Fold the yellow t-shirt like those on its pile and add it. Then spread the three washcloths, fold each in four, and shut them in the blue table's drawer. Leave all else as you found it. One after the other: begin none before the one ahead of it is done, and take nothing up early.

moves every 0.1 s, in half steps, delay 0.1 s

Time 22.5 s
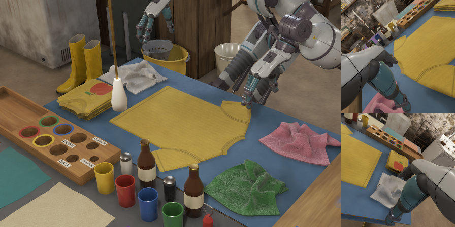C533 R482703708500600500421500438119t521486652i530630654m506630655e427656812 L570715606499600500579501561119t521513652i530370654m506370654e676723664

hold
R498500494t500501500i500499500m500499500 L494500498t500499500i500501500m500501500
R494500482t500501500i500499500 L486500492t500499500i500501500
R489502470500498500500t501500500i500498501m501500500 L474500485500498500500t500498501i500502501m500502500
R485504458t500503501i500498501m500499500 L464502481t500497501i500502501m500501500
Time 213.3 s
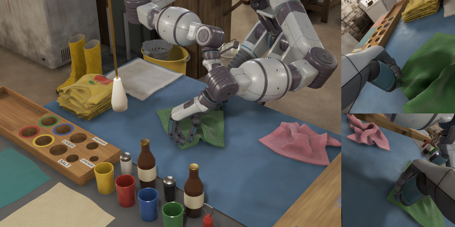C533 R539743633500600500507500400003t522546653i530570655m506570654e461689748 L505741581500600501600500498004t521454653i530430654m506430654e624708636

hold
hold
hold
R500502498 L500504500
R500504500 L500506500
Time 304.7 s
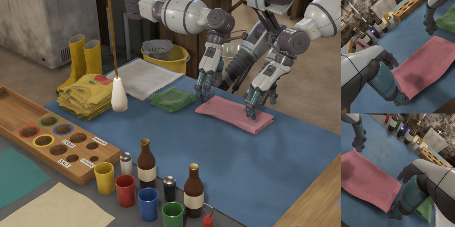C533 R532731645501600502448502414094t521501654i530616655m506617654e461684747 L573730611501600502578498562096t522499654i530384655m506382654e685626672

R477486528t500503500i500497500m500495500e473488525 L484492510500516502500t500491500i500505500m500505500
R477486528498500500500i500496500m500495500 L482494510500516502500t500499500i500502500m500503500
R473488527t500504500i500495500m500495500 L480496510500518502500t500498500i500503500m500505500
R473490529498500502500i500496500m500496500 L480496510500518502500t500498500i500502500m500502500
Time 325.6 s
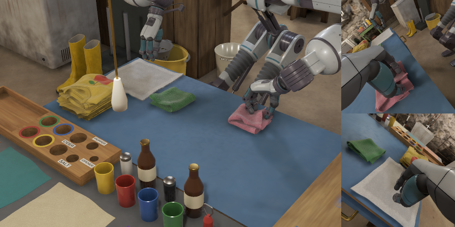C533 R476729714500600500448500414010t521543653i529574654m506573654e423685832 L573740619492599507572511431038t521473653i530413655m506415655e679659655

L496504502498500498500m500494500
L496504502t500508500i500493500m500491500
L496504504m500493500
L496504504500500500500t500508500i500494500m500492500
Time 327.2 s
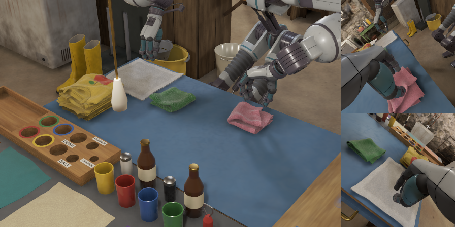C533 R476729714500600500448500414010t521543653i529574654m506573654e423685832 L570726619493600505572509431053t521478653i530405655m506404655e680657656

hold
Lt500499500i500501500m500501500
L500500504498504498500
L500500508498510498500t500498500i500502500
L502502514498514498500
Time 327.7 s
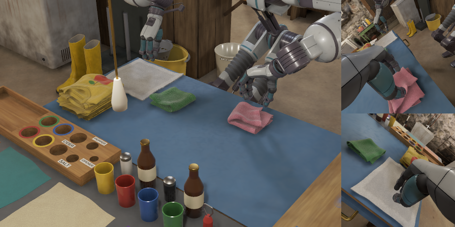C533 R476729714500600500448500414010t521543653i529574654m506573654e423685832 L570726619494600505570507429053t521478653i530405655m506405654e679658655

L502502518496518498500t501493499i500505499m500502499
L502502522494522496500t500498500i500503500m500503500
L500504522494524496500t500496500i500505500m500505500
L500506520496524496500t500497500i500504500
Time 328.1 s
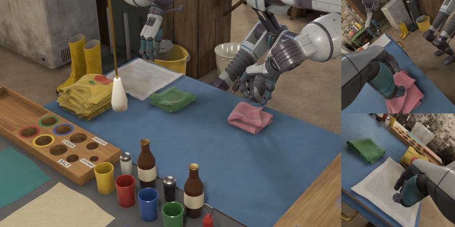C533 R476729714500600500448500414010t521543653i529574654m506573654e423685832 L570727623497600502560504420046t522474653i530409655m506407654e678662654

L500506520496524496500t500497500i500505500m500505500
L500508520496524496500t500497500i500505500m500505500
L500508518494524496500t500497500i500505500m500505500
L500510518494526496500t500497500i500505500m500505500
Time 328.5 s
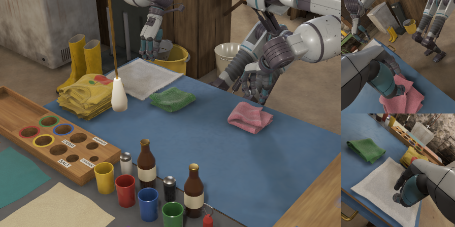C533 R476729714500600500448500414010t521543653i529574654m506573654e423685832 L570728628499600499544499410036t522471653i530415655m506413654e676668652

L498512516496524496500t500497500i500504500m500505500
L498522514498514496500t500497500i500503500m500505500
L498534512t500496500i500502500m500504500
L498534508
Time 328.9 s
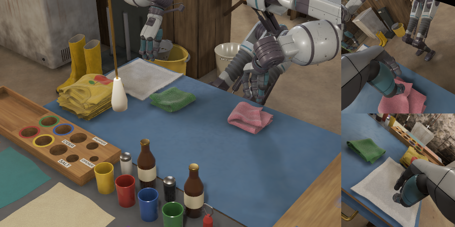C533 R476729714500600500448500414010t521543653i529574654m506573654e423685832 L570731631501600496532496405028t522468653i530420655m506419654e674674650

L498530506t500496500
L500518504i500503500m500501500
L500506502t500492498i500507498m500503499
Lt499499500i500499500m500500501
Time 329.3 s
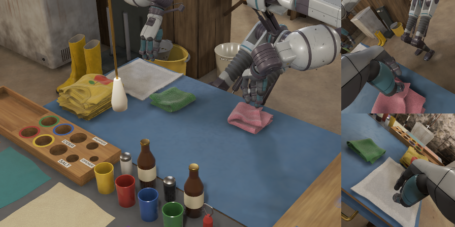C533 R476729713500600500448500414010t521543653i529574654m506573654e423685832 L570737632502600496532496405021t522463653i530422655m506421654e674675650

Li500497500m500499500
Li500496501
L498506500
L498514500500500502500
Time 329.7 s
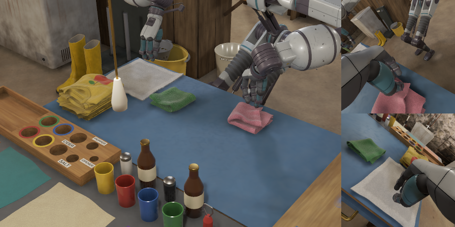C533 R476729714500600500448500414010t521543653i529574654m506573654e423685832 L570737632502600496532496405021t521462653i530421654m506421654e674675650

L500516500
L502514500
L500508500
hold
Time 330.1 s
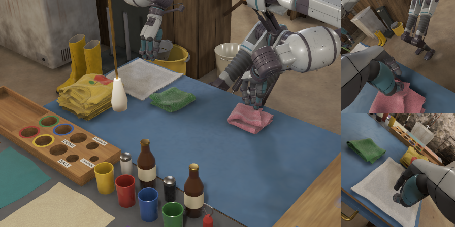C533 R476729714500600500448500414010t521543653i529574654m506573654e423685832 L569740632501600496532496405021t521463653i530421655m506421654e674675650

Lt501500500
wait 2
L500502500
L500504500
Lt500500501
hold
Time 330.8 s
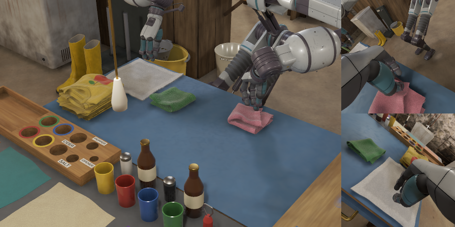C533 R476729714500600500448500414010t521543653i529574654m506573654e423685832 L569741632501600496532496405021t521463653i530421655m506421654e674675650

L500502500
L500504500
hold
hold
hold
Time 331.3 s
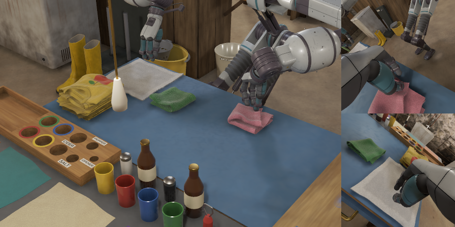C533 R476729714500600500448500414010t521543653i529574654m506573654e423685832 L569741632501600496532495405021t521463653i530421655m506421654e674675650

L500504500t501500499
Lm500500501
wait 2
Lt501502500i500498500m500498500
L502504498500498500500t501504500i500497500m500496500
L504504498500492500500t501503500i500498500
L504502496500490498500t501507500i500496500m500493500
L504502496500490498500t501506501i500498500m499495500
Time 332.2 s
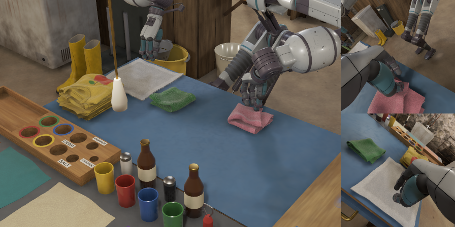C533 R476729714500600500448500414010t521543653i529574654m506573654e423685832 L569741632501600495534495406024t521464652i530419655m506419654e674673650

L504504494502492500500t501510501i500495500m499492500
L506502494500492500500i500498500
L504502494500492500500t500511501i500495500m500492501
L504504496500494500500i500498500
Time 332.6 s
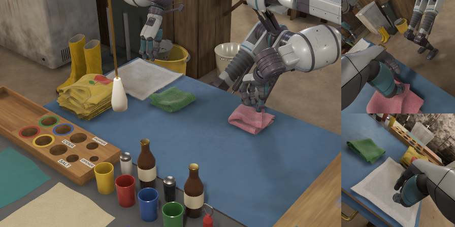C533 R476729714500600500448500414010t521543653i529574654m506573654e423685832 L571741631502600495541495409037t522471653i530415655m505412654e675669651

L504504496500496500500t500510500i500495500
L504502494500496500500t501507500i500497500m501501500
L504502494500494500500t501509500i500495500m501499500
L504504494t501505500
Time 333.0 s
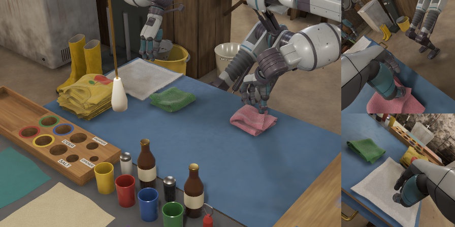C533 R476729714500600500448500414010t521543653i529574654m506573654e423685832 L571742630503600495544495410051t522480653i530410655m506408655e676667652

L504502496500496500500t501507500i500494500m500496500
L504502496502496502500t500504500i500497500m500498500
L504502494502496502500t500507500i500495500m500495500
L504502494500496500500t500503500i500498500m500497500
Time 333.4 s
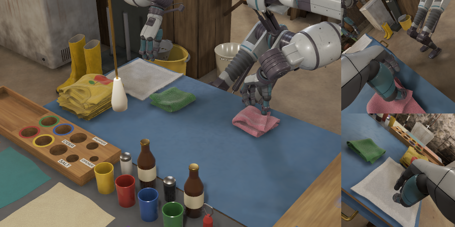C533 R476729714500600500448500414010t521543653i529574654m506573654e423685832 L572742629502600496547495412060t522485653i530404655m506405655e677664653

L504504494t500506500i500495500m500494500
L504504494500498500500t501506500i500494500m500495500
L502502496t501506500i500495500
hold
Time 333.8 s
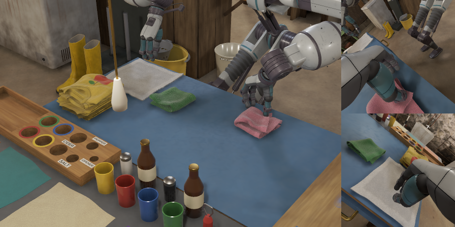C533 R476729714500600500448500414010t521543653i529574654m506573654e423685832 L573742628503600495549494413071t521490653i530398655m506398655e677663653

L500504500t501502500
Lt501500500
Lt500499500
Lt500498501
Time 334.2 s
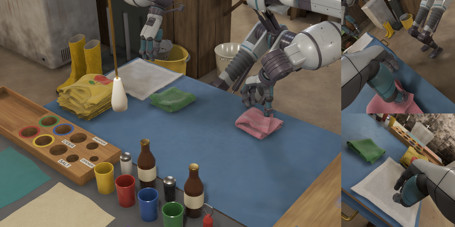C533 R476729714500600500448500414010t521543653i529574654m506573654e423685832 L573742628503600495549494413073t521491654i530397655m506397655e677663653

Lt500497501
hold
L500502500t500499500i500501500m500501500
L500490500t500495500i500503500m500502500
L500478500t500498500i500499500m500499500
L500470500502496500500t500497500
L500468498502494500500t500500499i500501500m500501500
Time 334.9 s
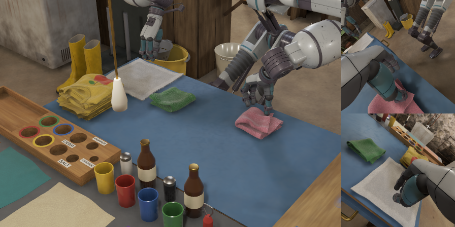C533 R476729713500600500448500414010t521543653i529574654m506573654e423685832 L573739628503600495549494413070t522488654i530398655m506398655e677662653

L502472494502490502500t500497500i500502500
L504478490502486502500t500495500i500504500m500503500
L508482486504482502500t500499500i500501500
L512484482504482502500t500497500i500504500m500504500
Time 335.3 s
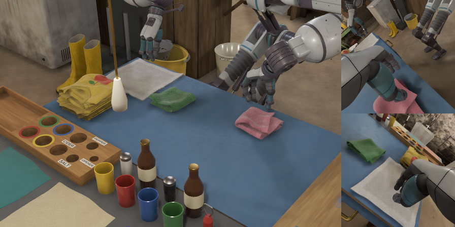C533 R476729714500600500448500414010t521543653i529574654m506573654e423685832 L574733626502600497556496417065t522485653i530400655m506400655e679656656

L513486476502482502500t500496500i500504500m500504500
L513490476502482502500i500505500m500505500
L513494476502482502500t500496500i500504500m500504500
L515494476502484502500t500496500i500505500m500504500
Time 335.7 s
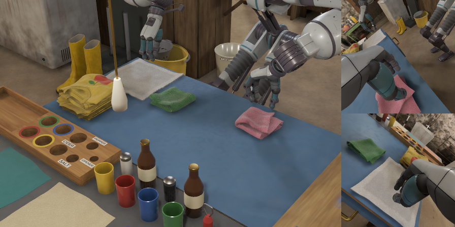C533 R476729714500600500448500414010t521543653i529574654m506573654e423685832 L576731622501600499567499426057t522481653i530404655m506405655e681651658

L512496478502482500500t499496500i500504500m500504500
L510498480500482500500t499496500i500504500m500504500
L510502482498482498500t500496500i500504500m500504500
L510500482496482496500t500495500i500504500m500504500
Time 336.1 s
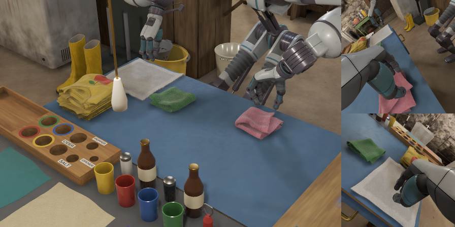C533 R476729714500600500448500414010t521543653i529574654m506573654e423685832 L579730617500600501576500436047t521477653i530409655m506409655e682647660

L508502482496482496500t500495500i500504500m500504500
L508504482498482496500t500495500i500504500m500504500
L508504484498482498500t500495500i500504500m500504500
L508504484496482498500t500495500i500504500m500504500
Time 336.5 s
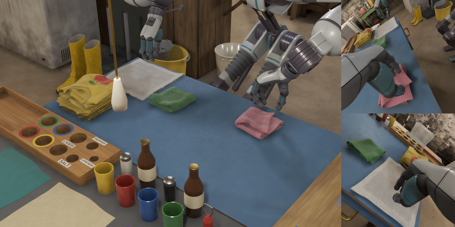C533 R476729714500600500448500414010t521543653i529574654m506573654e423685832 L581731613504600499585496447036t521471653i530415655m506414655e683643662

L506504488496486498500t500497499m500502499
L504504492498490498500t501491498i500507499m500504499
L502502494t500498500i500501500m500501500
Lt500496499i500503499m500502499
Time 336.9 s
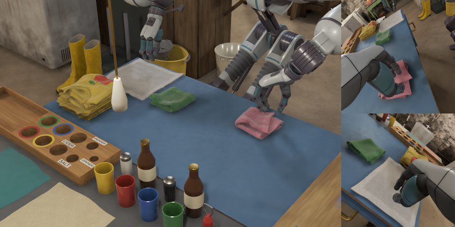C533 R476729714500600500448500414010t521543653i529574654m506573654e423685832 L583731611505600498589494455024t522464652i530420654m506419654e683641663

Lt499503501i500497500m500499500
hold
hold
L500512502
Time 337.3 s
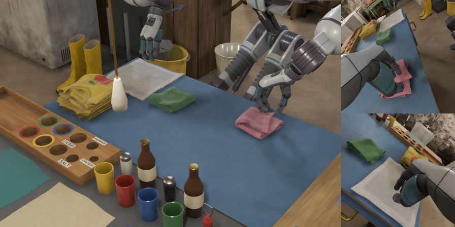C533 R476729714500600500448500414010t521543653i529574654m506573654e423685832 L583731611505600498589494455027t521466653i530418654m506418654e683641663

L500522502502500502500
L500526502502500504500
L502526502502500504500
L502526502502500504500
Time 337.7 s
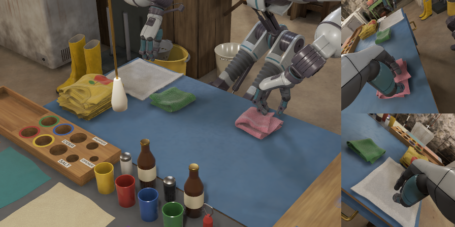C533 R476729713500600500448500414010t521543653i529574654m506573654e423685832 L583736611503600499589496455028t521466653i530418654m506418654e683644662

L500524502
L500516502500500502500
hold
Lm499499501
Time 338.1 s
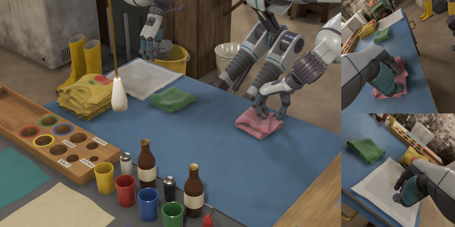C533 R476729713500600500448500414010t521543653i529574654m506573654e423685832 L583740611502600499589498455027t521466653i530418654m506419654e683645662

hold
Li500500501m499498501
Lm500498501
L500504500
Lm500498501
Li500499500
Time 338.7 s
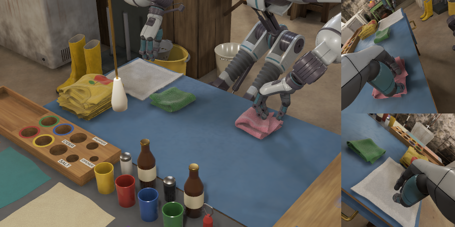C533 R476729714500600500448500414010t521543653i529574654m506573654e423685832 L583740611501600499589498455028t521466653i530418655m506418654e683645662

L500504500
Lm500497501
hold
L500504500
hold
hold
L500504500i500499499
Lm500497501
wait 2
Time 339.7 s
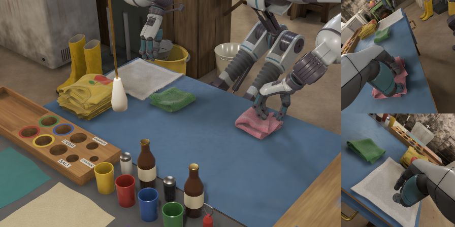C533 R476729714500600500448500414010t521543653i529574654m506573654e423685832 L583740611501600499589499455028t521466653i530418654m506418654e683645662

Li500500501m500496501
L500504500
hold
L500506500
Lt500498500i500502500m500499501
L498504500t500496499
L496504502t501489497i500507498m500502499
L496506502t502481494i500513496m500505498
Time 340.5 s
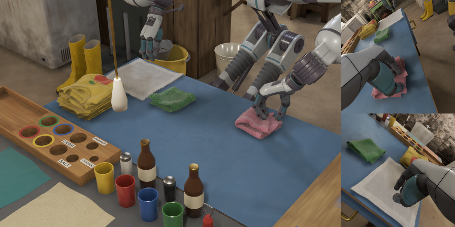C533 R476729714500600500448500414010t521543653i529574654m506573654e423685832 L582740612501600499589499455022t522462652i530420654m506420654e683645662

L496504502t502476493i500516495m500507498
L498504502
L498504502i500507498m500504500
L496504502t501492497i500507498m500504499
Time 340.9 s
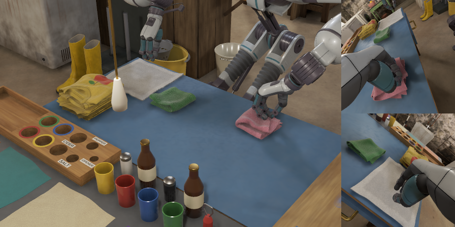C533 R476729714500600500448500414010t521543653i529574654m506573654e423685832 L582741612501600499589499455000t522445648i530431651m506426652e683646662

L496504502t502491497i499509498m500505500
L496504502t502490496i499509497m500505499
L496504502t502489496i499510497
Lt503488496i500511496m500504499
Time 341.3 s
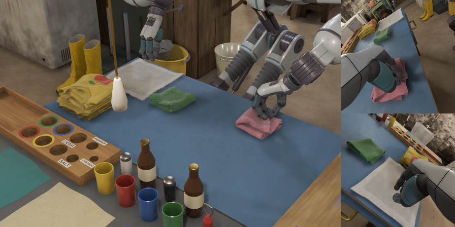C533 R476729714500600500448500414010t521543653i529574654m506573654e423685832 L581741613501600499589498455000t521445648i529432652m506430651e683646661

L496504502t503488496
L496504502i500511496m500504500
L496504502t503487495i499512496
hold
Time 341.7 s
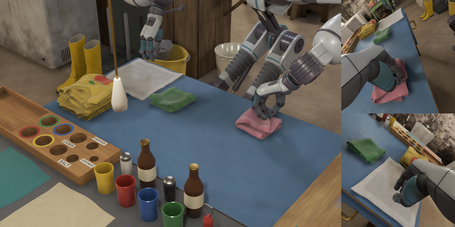C533 R476729714500600500448500414010t521543653i529574654m506573654e423685832 L580741613501600499589498455000t521445649i530433653m506432652e683646661

L498506500t503486494i499512495m501503499
Lt503485494i500513495
Lm500503499
L500504500
hold
Lt503484494m500504499
hold
Li499513495
Lt503484493i499514494
